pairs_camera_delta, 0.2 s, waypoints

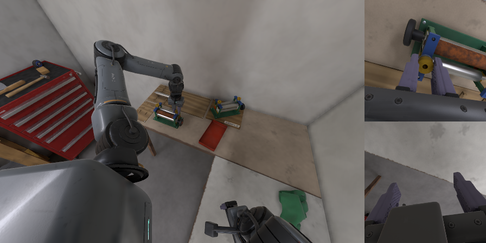R 154 335 386, 0 61 79, 15 78 -61, 94. L -38 -72 849, 0 61 79, -96 -22 17, 25. Base. Head 82 52. Camera 753, 0 -61 -79

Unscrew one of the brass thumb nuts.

R: position x=+0 y=+0 z=+0 | L: position x=+0 y=-1 z=+0 rotation rx=-0.5 ry=-9.5 rz=-12.3 grip=+15 | base forward=+0 left=+0 turn_left=+0.0 | head pan=-0.1 tilt=+0.0
